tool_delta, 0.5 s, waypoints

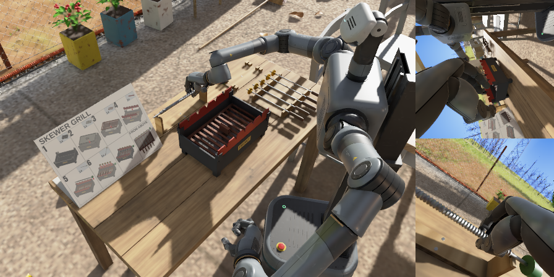R -85 1064 1272, -24 96 11, -71 -25 66, 8, tips 17 32 124, 24 56 125, 6 56 125, -13 57 121. L 60 904 480, -56 57 60, -72 4 -70, 34, tips 17 -22 123, 26 -72 125, 6 -72 125, -13 -40 66. Base. Camera 1165, -1 73 68, 100 1 0

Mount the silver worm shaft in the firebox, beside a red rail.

R503497462522501501492t502515495i499491497m500495498r500498499 L500500499500500500501t500501500i500500500m500500499r500500500 B500500500
